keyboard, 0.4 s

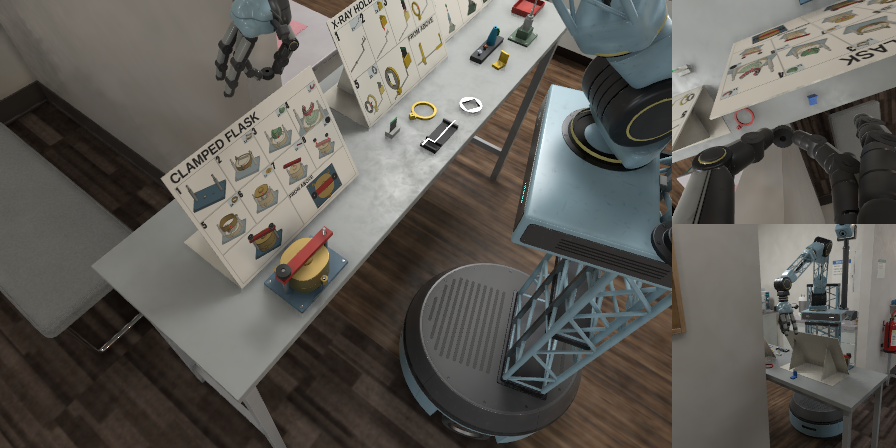R -149 648 852, -4 100 -2, -87 -4 -48, 23, tips 0 -25 176, 30 99 175, 0 21 178, -30 94 176. Base. Camera 924, 0 83 56, 100 0 0

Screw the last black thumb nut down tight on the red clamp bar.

> d59 r72 s51 q31 x15
